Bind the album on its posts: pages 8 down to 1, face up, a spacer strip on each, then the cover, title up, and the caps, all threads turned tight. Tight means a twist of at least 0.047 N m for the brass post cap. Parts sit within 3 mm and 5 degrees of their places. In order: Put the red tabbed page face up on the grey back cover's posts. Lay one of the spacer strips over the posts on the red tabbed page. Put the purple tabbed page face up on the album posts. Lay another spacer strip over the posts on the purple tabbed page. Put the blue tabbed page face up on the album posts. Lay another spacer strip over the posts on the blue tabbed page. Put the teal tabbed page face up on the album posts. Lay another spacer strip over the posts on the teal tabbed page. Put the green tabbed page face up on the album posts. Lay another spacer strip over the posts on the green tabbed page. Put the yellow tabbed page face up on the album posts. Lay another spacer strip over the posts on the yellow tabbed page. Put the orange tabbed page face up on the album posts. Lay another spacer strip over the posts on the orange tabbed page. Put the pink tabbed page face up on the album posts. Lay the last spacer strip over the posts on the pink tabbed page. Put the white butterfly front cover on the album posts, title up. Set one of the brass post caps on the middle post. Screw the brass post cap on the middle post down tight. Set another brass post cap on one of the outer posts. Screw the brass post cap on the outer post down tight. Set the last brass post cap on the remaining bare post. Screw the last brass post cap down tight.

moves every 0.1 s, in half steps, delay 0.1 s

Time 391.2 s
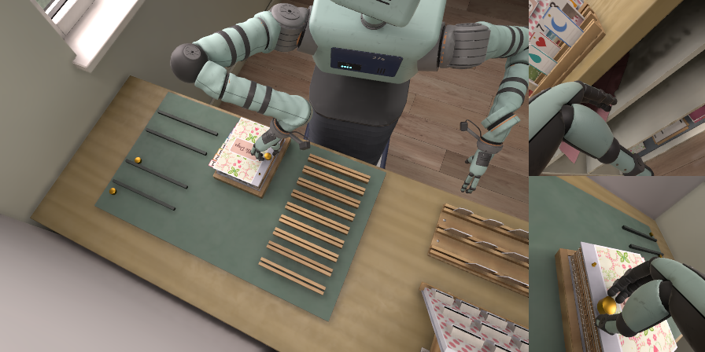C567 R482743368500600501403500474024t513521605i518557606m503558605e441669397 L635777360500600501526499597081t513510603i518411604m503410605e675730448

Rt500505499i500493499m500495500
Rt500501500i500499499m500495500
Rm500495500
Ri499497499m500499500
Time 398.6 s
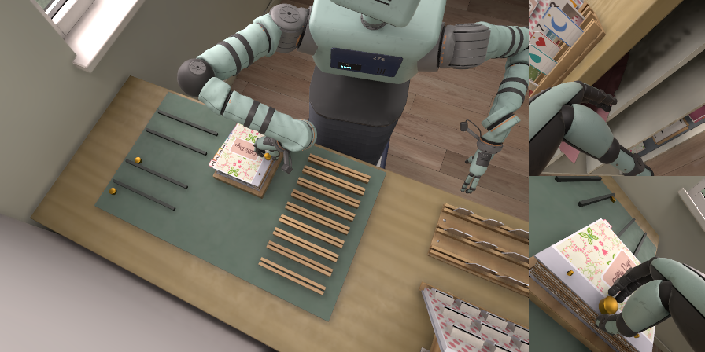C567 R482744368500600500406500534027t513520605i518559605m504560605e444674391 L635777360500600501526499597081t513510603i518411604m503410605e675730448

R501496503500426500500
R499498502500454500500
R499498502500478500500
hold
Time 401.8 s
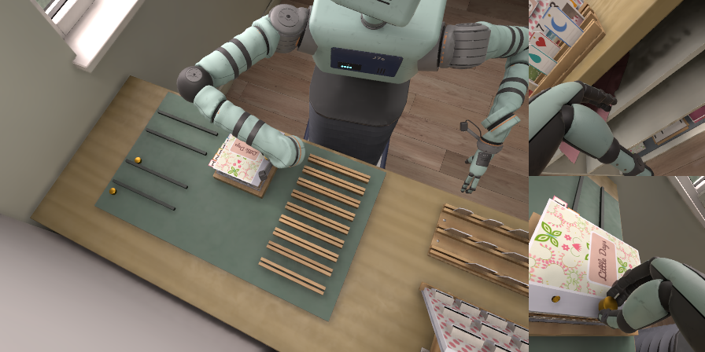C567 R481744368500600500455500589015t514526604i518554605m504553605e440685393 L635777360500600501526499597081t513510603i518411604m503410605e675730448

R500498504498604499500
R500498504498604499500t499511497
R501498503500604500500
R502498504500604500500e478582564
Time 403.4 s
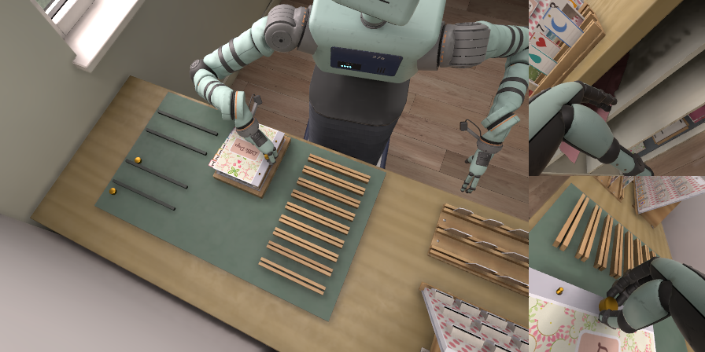C567 R481744369500600500565500424015t512526605i518554605m503554605e430733439 L635777360500600501526499597081t513510603i518411604m503410605e675730447

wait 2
Rt500506499i500497500m500498500
Rt501500500i500500501m500499500
Rt500499500i500501500m500501500
Rt500499500i500502500m500502500
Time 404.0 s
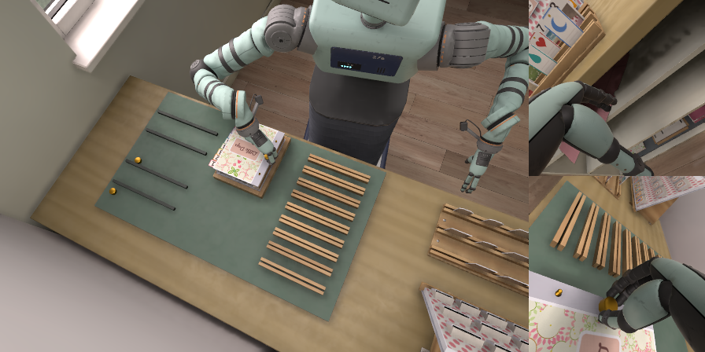C567 R481744368500600500564500423016t512525605i518554605m503554605e430733439 L635777360500600501526499597081t513510603i518411604m503410605e675730447

R502498501t500498500i500503500m500503500
Rt500498500i500503500m500504500
Rt500496500
Ri500500499
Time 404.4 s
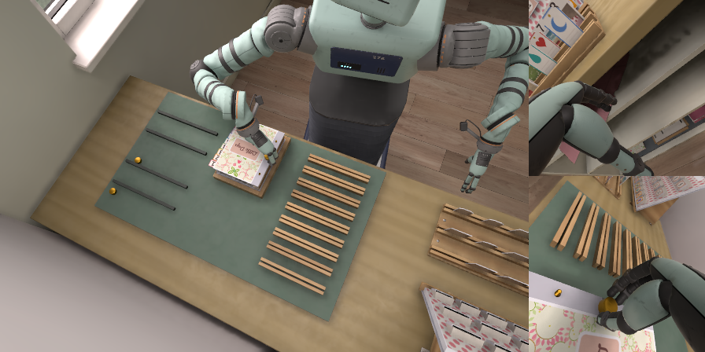C567 R481744368500600500564500423022t513522605i518557605m503557605e430733439 L635777360500600501526499597081t513510603i518411604m503410605e675730448

hold
Ri500501500m500501500
R499496502500492500500
R499498502500480500500
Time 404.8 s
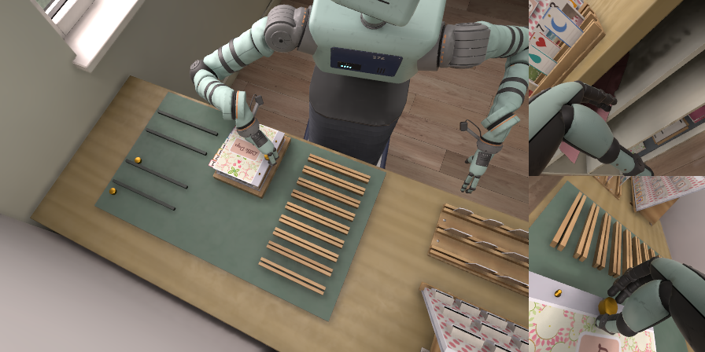C567 R481744368500600500565500424026t512520605i518558605m503559605e430733439 L635777360500600501526499597081t513510603i518411604m503410605e675730448

R501498503500454500500
R501498503500422500500
R500498500500402500500
R500496500500396500500e493454436
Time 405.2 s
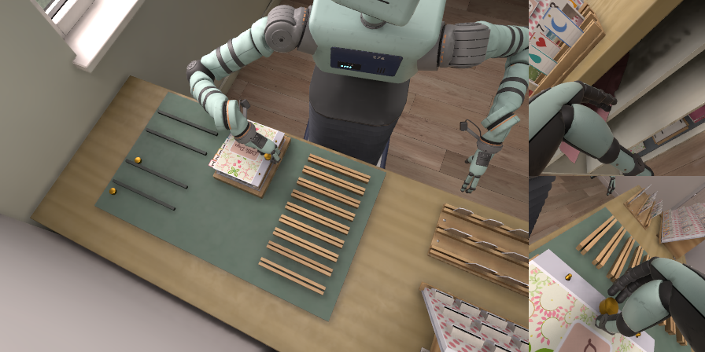C567 R481744368499600500592501460027t512520605i518559605m503559605e429730436 L635777360500600501526499597081t513510603i518411604m503410605e675730448

R499496502500396500500
R501496503500394500500
R501496503500394500500
R500496500498396499500
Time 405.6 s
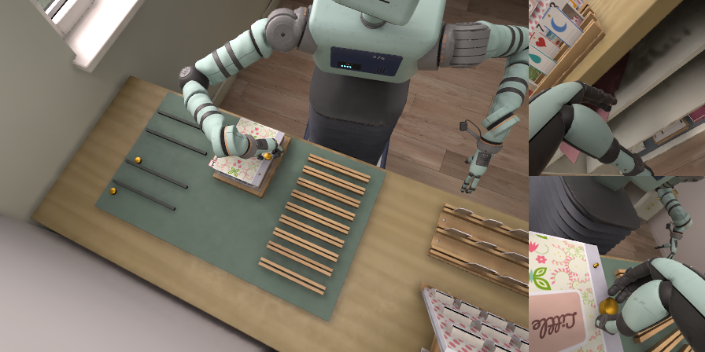C567 R481744368499600500593500538027t512520605i518559605m503559605e428718421 L635777360500600501526499597081t513510603i518411604m503410605e675730448

R500498500498396499500
R501498503497394501500
R501496503499394502500
R502496501500394500500
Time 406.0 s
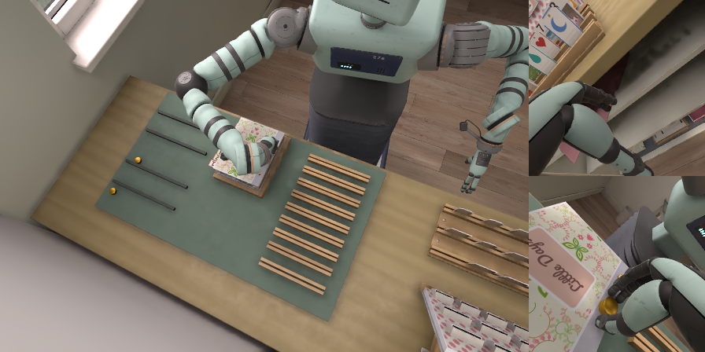C567 R481744368500600499537501593027t512520605i518559605m503559605e432703405 L635777360500600501526499597081t513510603i518411604m503410605e675730448

R502496501500396500500
R499498502500396500500
R499498502500394500500
R501496503500394500500e528446478
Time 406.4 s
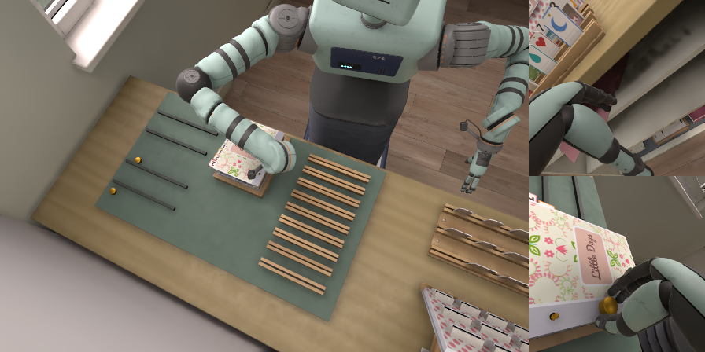C567 R481744368500600500460500591027t512520605i518559605m503559605e439687394 L635777360500600501526499597081t513510603i518411604m503410605e675730448

R501496503500396500500
R501498503500394500500
R499498502500396500500
R499498502501396498500
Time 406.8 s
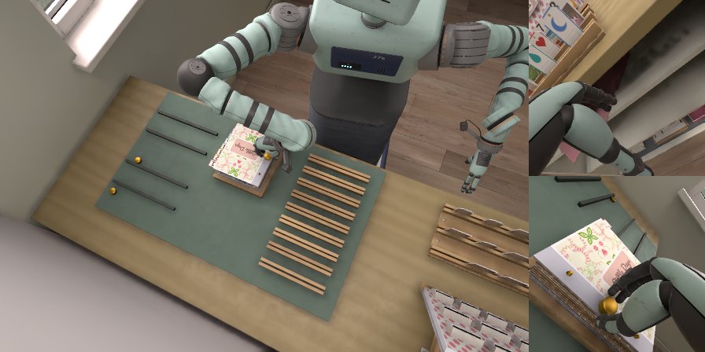C567 R481744368500600500406500533027t512519605i518559605m503559605e444675391 L635777360500600501526499597081t513510603i518411604m503410605e675730448

R501498503501412498500
R501496503498440499500
R499496502498468499500
R499498502500488500500
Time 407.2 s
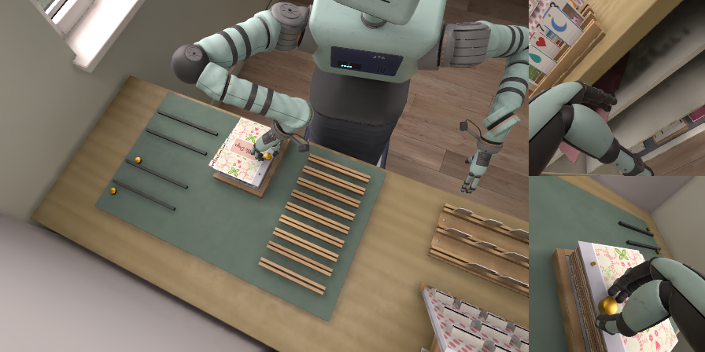C567 R481744368500600500403500477027t512519605i518559605m503559605e442669396 L635777360500600501526499597081t513510603i518411604m503410605e675730448

hold
R501498503500500500500
hold
R499496502t500507499i499496500m500496500
hold
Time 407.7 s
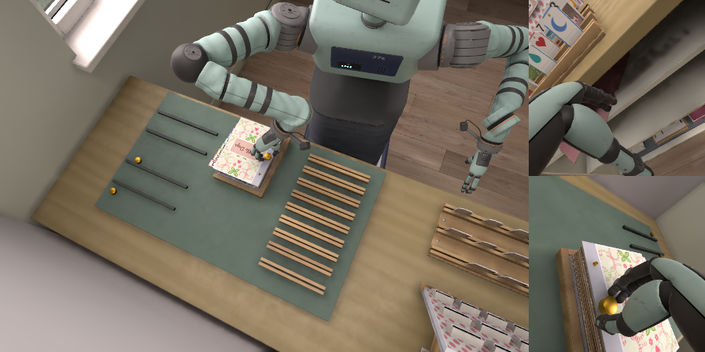C567 R482744368500600500404500474027t512519605i518559605m503559605e442668397 L635777360500600501526499597081t513510603i518411604m503410605e675730448

Ri500496500m500496500
Rt500499500i500496500m500495500
Ri500501500
Ri500501500m500495500
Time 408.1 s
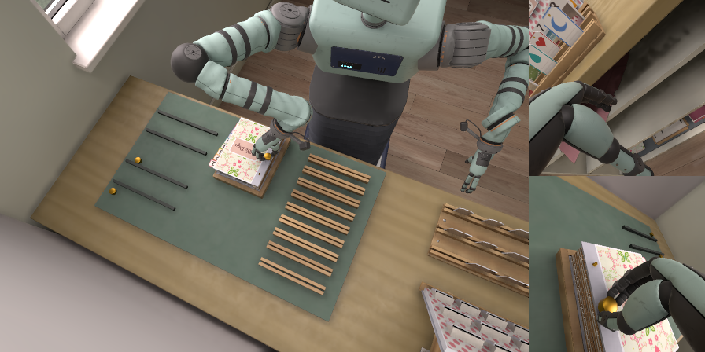C567 R481744368500600500403500474018t512523604i518555605m503553605e442668397 L635777360500600501526499597081t513510603i518411604m503410605e675730448

Rt500502500i500498500m500500499
Rt501506499i500495499m500499499
hold
hold
R499498502500508500500t500505499
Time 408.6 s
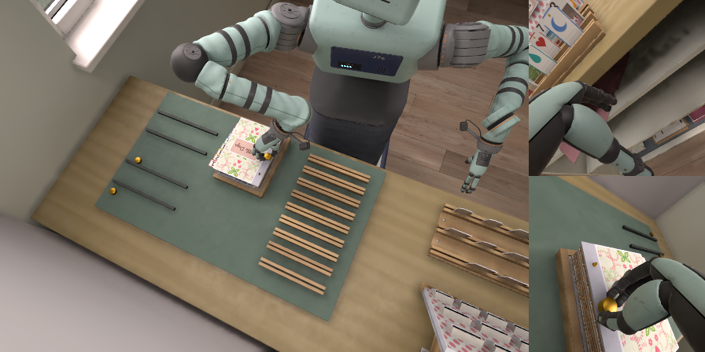C567 R481744368500600500403500474017t513524604i518554605m503553605e442668397 L635777360500600501526499597081t513510603i518411604m503410605e675730448

R499498502500520500500t501506498i500495499m500498499
R499498502500546500500t501507498e510520480
R500498500500578500500t501508498m500497499
R499498502500598500500i499494498
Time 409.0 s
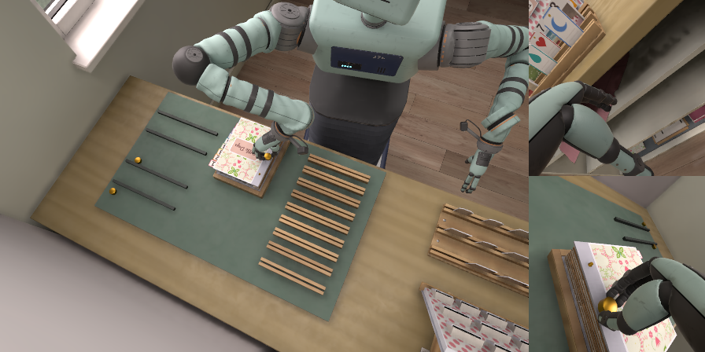C567 R481744368500600500400500492016t513524604i518554605m503552605e443670395 L635777360500600501526499597081t513510603i518411604m503410605e675730448

R499498502500604500500t501509498
R499498502500604500500t501510497i499493498
R501498503500604500500
R501498503500604500500m501497499e474564515
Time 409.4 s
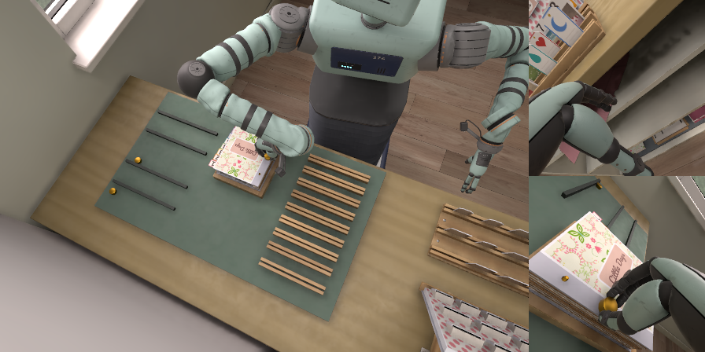C567 R481744368501600500423500564015t512525604i518554605m503552605e443678391 L635777360500600501526499597081t513510603i518411604m503410605e675730448

R499498502500604500500
R498498503499604502500
R500496504499604502500
R501498503500604500500
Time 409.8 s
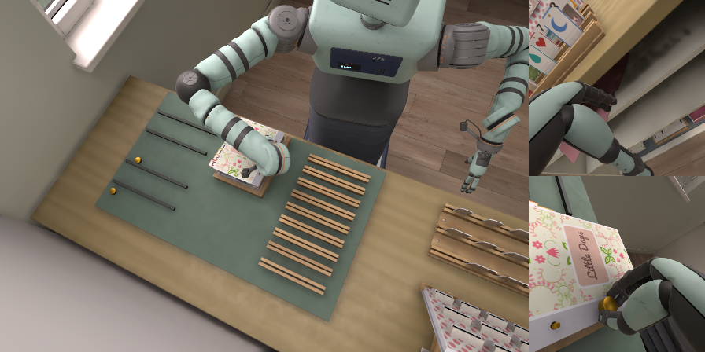C567 R481744368500600500493500600015t513525604i518554605m504552605e437692397 L635777360500600501526499597081t513510603i518411604m503410605e675730448

R499498502500604500500
R501496503500604500500e477578566
R501496503500606500500
R501498503500606500500
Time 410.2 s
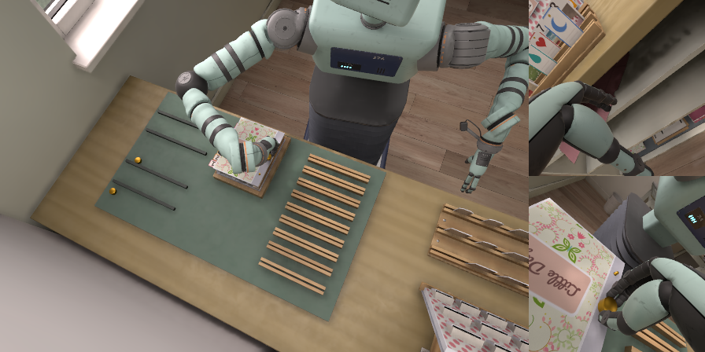C567 R481744368500600500566500575015t512525604i518553605m504552605e430709409 L635777360500600501526499597081t513510603i518411604m503410605e675730448

R501498503500604500500
R501496503500606500500e496560573
R501496503500606500500
R501498503500604500500
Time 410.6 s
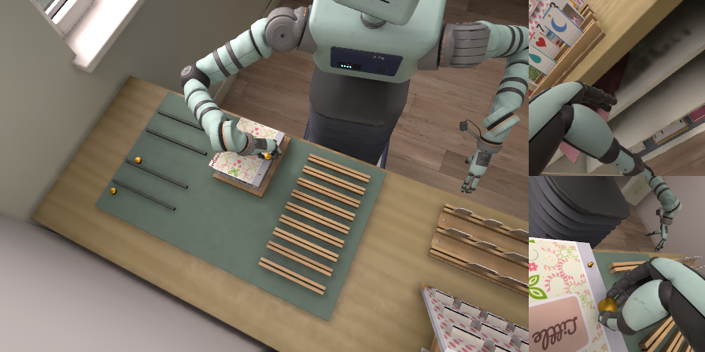C567 R481744368499600500600501504015t512525604i518553605m504552605e428722426 L635777360500600501526499597081t513510603i518411604m503410605e675730448

R501498503500604500500e514546553
R502496501500590500500
R502496501501562498500
R502496501500536500500
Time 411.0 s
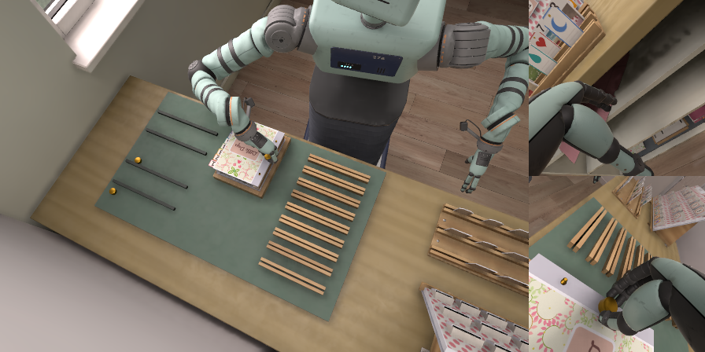C567 R481744368499600500576501435015t512525604i518553605m504552605e430732438 L635777360500600501526499597081t513510603i518411604m503410605e675730448

R502496501500514500500
hold
hold
hold
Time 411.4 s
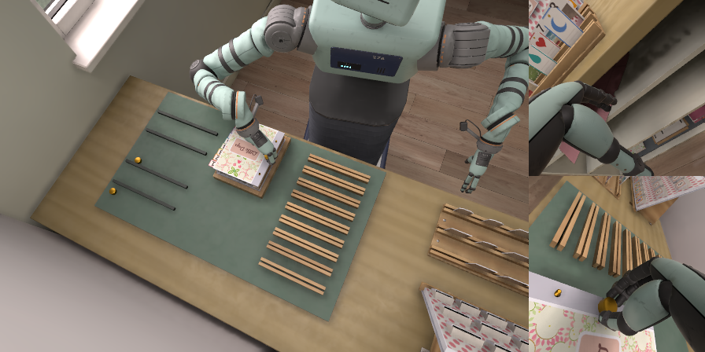C567 R481744368500600500564500423015t512525604i518553605m504552605e430733439 L635777360500600501526499597081t513510603i518411604m503410605e675730448

hold
R503496502
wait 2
Rt502508498i500495498m500498499
Rt501503500i500498500m500499500
Rt500499500i500501500m500501500
Rt500499500i500502500m500502500
Rt500499500i500502500m500502500
Rt500498500i500503500m500503500
Rt500497500i500503500m500503500
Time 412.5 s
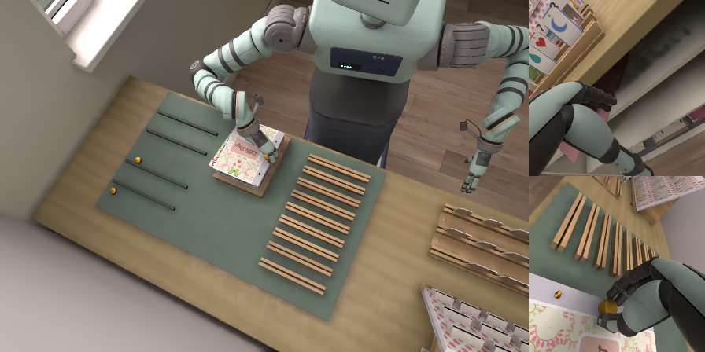C567 R482744368500600500564500423020t512522604i518555605m504554605e430733439 L635777360500600501526499597081t513510603i518411604m503410605e675730448

hold
Rt501499500i500503500m500503500
Ri500502500
R501496503500498500500m500502500
R501496503500486500500
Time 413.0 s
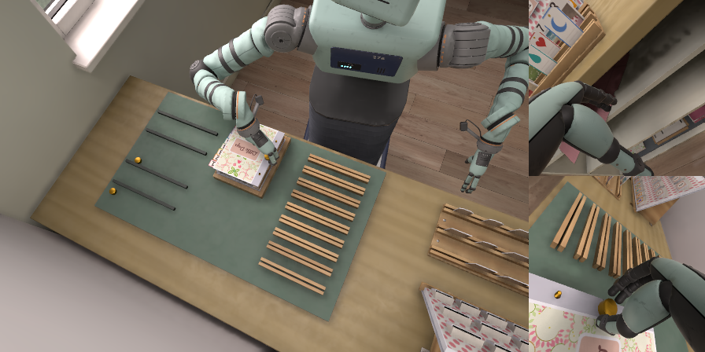C567 R482744368500600500565500424026t512520604i518559605m504558605e430733439 L635777360500600501526499597081t513510603i518411604m503410605e675730448

R499498502500470500500
R499498502500438500500
R501498503500410500500
R500496500500398500500
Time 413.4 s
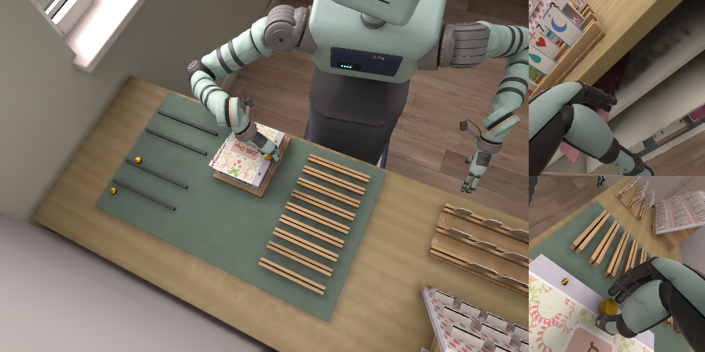C567 R482744369499600501587501451027t512520604i518559605m504559605e429730437 L635777360500600501526499597081t513510603i518411604m503410605e675730448

R500496500500394500500e496452431
R499496502498394499500
R501496503498396499500
R501496503500396500500
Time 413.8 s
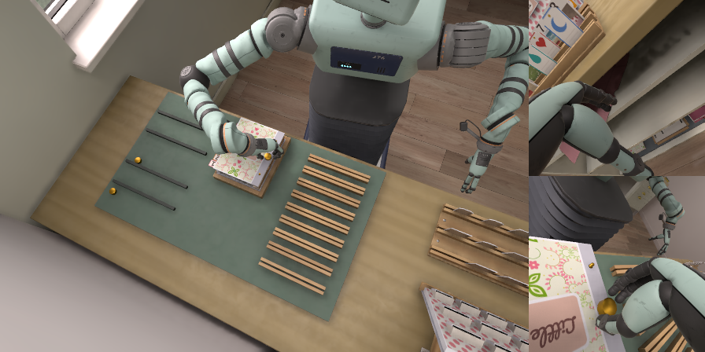C567 R482744368500600500596500528027t512520604i518559605m504559605e428720423 L635777360500600501526499597081t513510603i518411604m503410605e675730448

R500496500499394502500
R500498500497394501500
R502498501498396499500
R501496503500396500500
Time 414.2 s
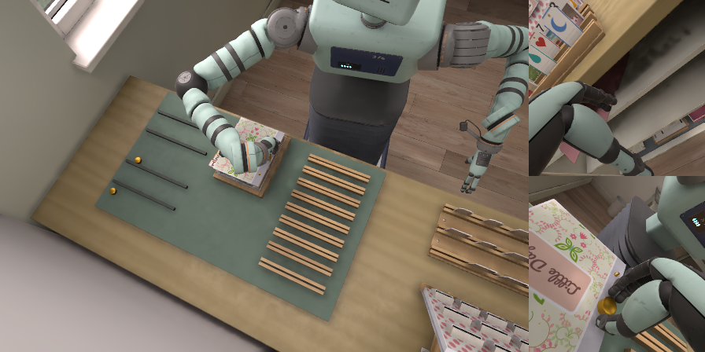C567 R481744368500600499547501589027t512520604i518559605m504559605e431705407 L635777360500600501526499597081t513510603i518411604m503410605e675730448

R501496503500394500500
R501496503500394500500
R499498502500394500500
R502498501500394500500
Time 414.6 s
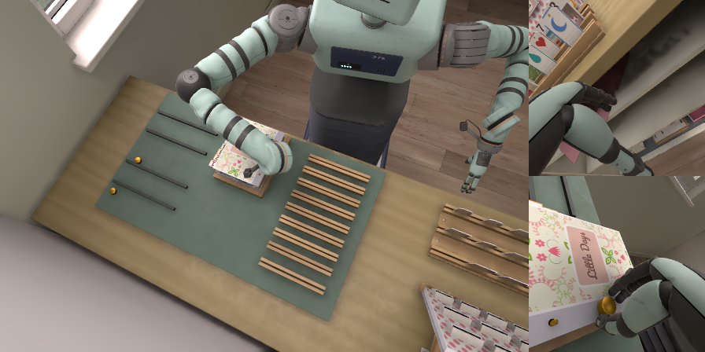C567 R482744368500600500469500595027t512520604i518559605m504559605e438689395 L635777360500600501526499597081t513510603i518411604m503410605e675730448

R501496503500396500500e525448483
R501496503500396500500
R499498502500396500500
R499498502500396500500
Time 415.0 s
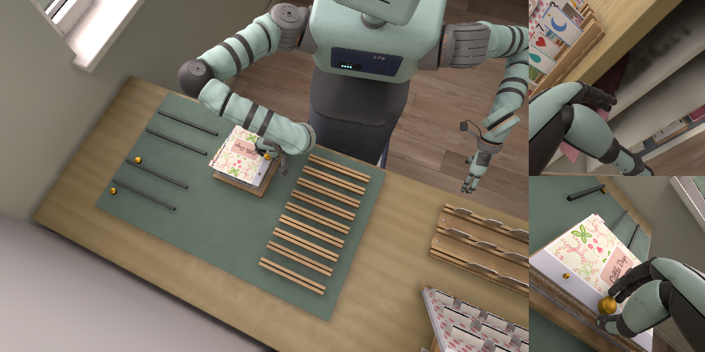C567 R482744368500600500410500543027t512520604i518559605m504559605e444676391 L635777360500600501526499597081t513510603i518411604m503410605e675730448

R501496503500402500500
R501496503500426500500e482486524
R501498503501454498500
R499498502499478497500
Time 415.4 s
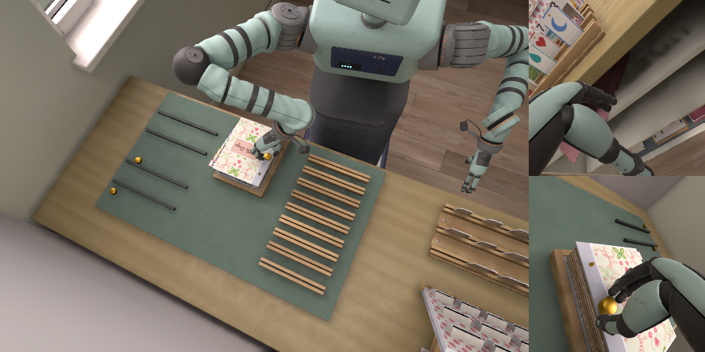C567 R482744368500600500402500480027t512520604i518559605m504559605e443669395 L635777360500600501526499597081t513510603i518411604m503410605e675730448

R499498502498494499500
hold
hold
hold
R499496502500500500500
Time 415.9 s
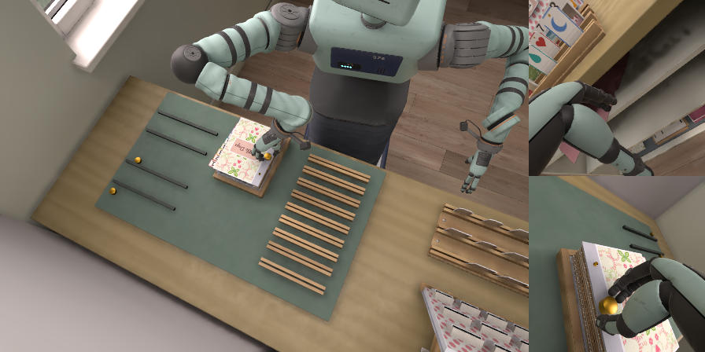C567 R482744368500600500403500474027t512520604i518559605m504559605e442669397 L635777360500600501526499597081t513510603i518411604m503410605e675730448

Rt500505500i500495500m500496500
hold
Rt500505500i500495500m500496500
Rt500504500i500499500m500496500
Rt500504500m500496500
Rt500501500i500498500m499500500
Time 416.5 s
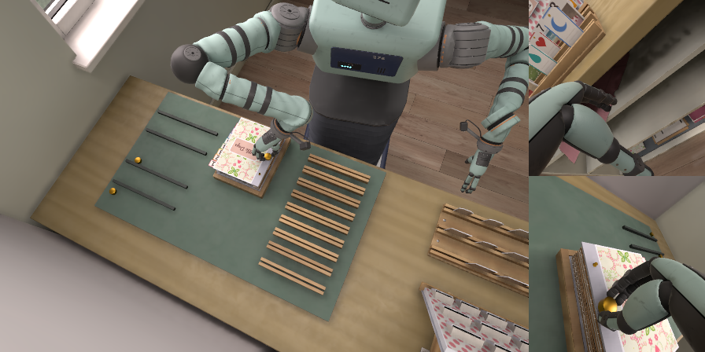C567 R482743368500600500403500474018t513525605i518556606m504554605e442669397 L635777360500600501526499597081t513510603i518411604m503410605e675730448

Rt500504499i500495499m500499500
Rt500503499m500500499
Rt500505499i500495499m500498499
R499498502
R499498502500508500500
R499498502500520500500
R499498502500546500500
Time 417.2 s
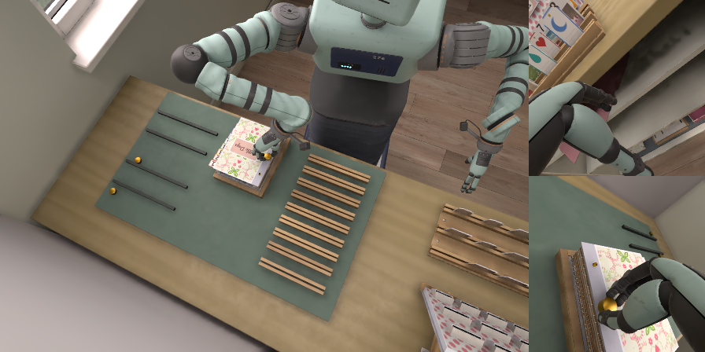C567 R482744368500600500403500476016t512525605i518554606m503554605e442669396 L635777360500600501526499597081t513510603i518411604m503410605e675730448

R499498502500578500500
R499498502500598500500
R499498502500604500500
R500498504500604500500
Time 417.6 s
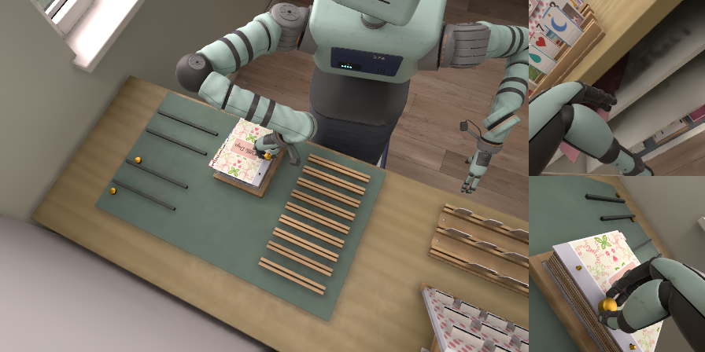C567 R482743368500600500404500529016t512525605i518554606m503554605e444674392 L635777360500600501526499597081t513510603i518411604m503410605e675730448

R500498504500604500500
R500498504500604500500i499495499
R501498503500604500500e471570524
R499498502500604500500
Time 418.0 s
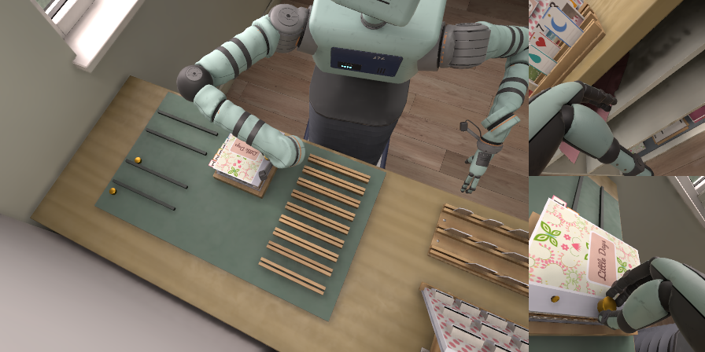C567 R482743368500600500455500589016t512525605i518554606m503553605e441684393 L635777360500600501526499597081t513510603i518411604m503410605e675730448

R498498503500604500500
R501498503500604500500
R501498503499604502500
R501498503499604502500
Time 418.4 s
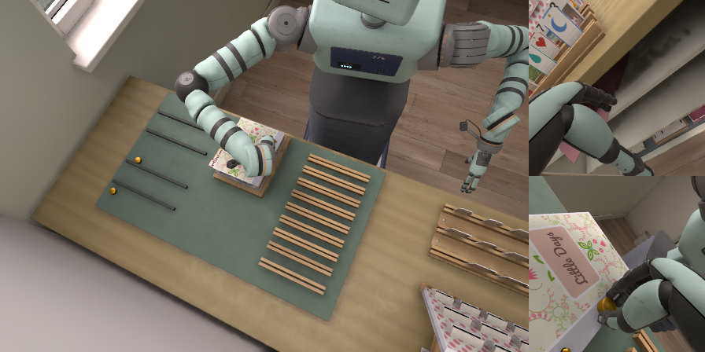C567 R481743368500600500532500595016t512525605i518554606m503553605e433700402 L635777360500600501526499597081t513510603i518411604m503410605e675730448

R501498503500606500500e480574570
R501498503500606500500
R502498501500604500500
R503498502500604500500t502506498i500496499e498560574
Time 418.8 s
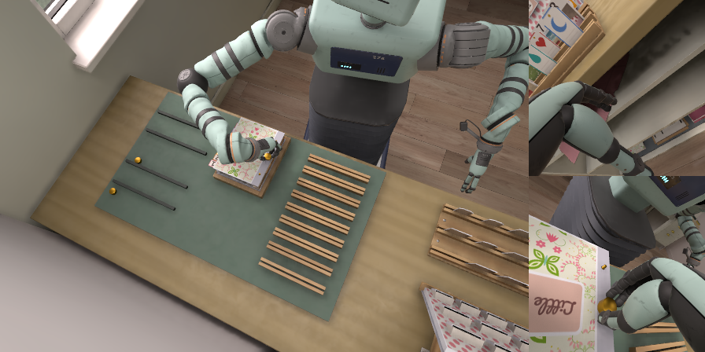C567 R481744368499600500590501543016t512525605i518554606m503553605e428715418 L635777360500600501526499597081t513510603i518411604m503410605e675730448

R503498502500606500500
R502498501500606500500
R502498501501604498500e510546556
R502496501499590497500
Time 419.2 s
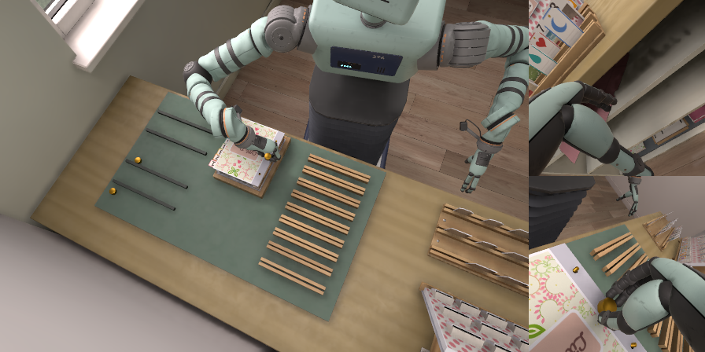C567 R481744368499600500594501465016t512524604i518553606m503553605e428727433 L635777360500600501526499597081t513510603i518411604m503410605e675730448

R502496501498562499500
R502496501500534500500
R502498501500514500500
R502498501500504500500
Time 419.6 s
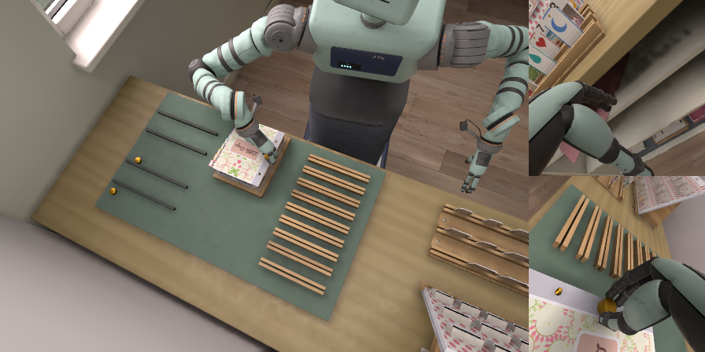C567 R481743368500600500566500424016t511524604i518553606m503553605e430732439 L635777360500600501526499597081t513510603i518411604m503410605e675730448

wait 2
Rt502503500i499499500
Rt500501500i500501500
Rt500499500m500501500
Rt500499500i500502500m500502500
Rt501498500i500502500m500503500
Rt501497500i500503500m500504500
